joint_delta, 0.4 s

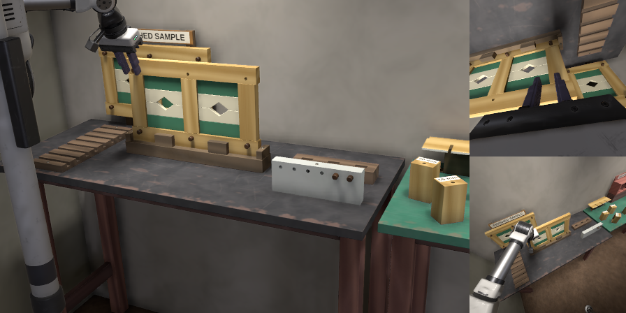R joints -70 106 86 112 91 71 134, 768 93 265, 40 0 -92, 0 100 0, 26. Torso joints 672. Base. Camera -528 -890 630, 82 43 -37, 45 -89 -4

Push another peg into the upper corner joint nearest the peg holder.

R578523514585539504329500 B500500500
